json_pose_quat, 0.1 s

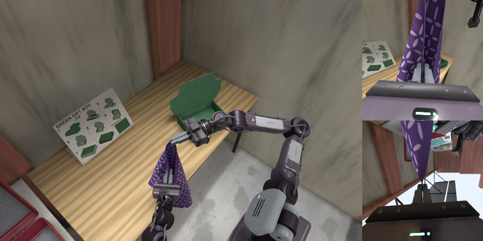R 492 -91 1310, 42 90 -9, -91 42 0, 2. L 486 -52 1118, 57 -81 -10, -82 -57 0, 7. Base. Camera 144 302 2073, 39 -50 -77, -77 -63 1
{"right": {"position": [0.492, -0.091, 1.310], "rotation": [0.570, -0.397, 0.622, 0.362], "gripper": 0.002}, "left": {"position": [0.486, -0.052, 1.118], "rotation": [0.309, 0.657, -0.343, 0.596], "gripper": 0.007}, "base": [0.000, 0.000, 0.000]}

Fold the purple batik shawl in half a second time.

{"right": {"position": [0.492, -0.091, 1.311], "rotation": [0.570, -0.397, 0.622, 0.361], "gripper": 0.000}, "left": {"position": [0.486, -0.052, 1.103], "gripper": 0.009}}
